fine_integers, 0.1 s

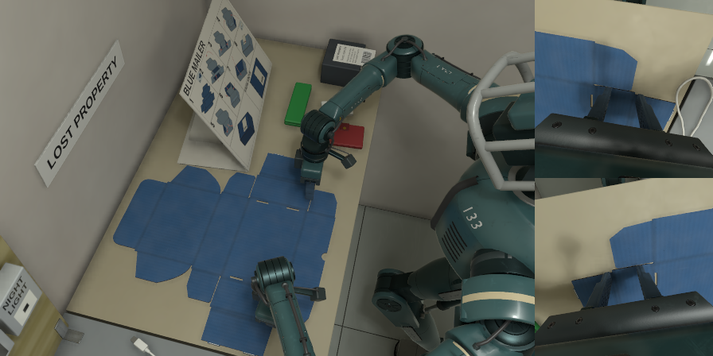R 429 -173 26, -1 8 -100, -6 100 8, 44. L 434 170 27, 0 -9 -100, 9 99 -9, 44. Base. Camera 332 637 1150, 15 -58 -80, -97 -25 0
42873,-17272,2618,869,-31282,-1243,4445,43382,16973,2673,1454,31325,-1471,4374,0,0,0

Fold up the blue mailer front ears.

39603,-16989,1618,857,-31217,-1248,4445,40261,17088,1573,1450,31396,-1488,4374,-4,-2,0
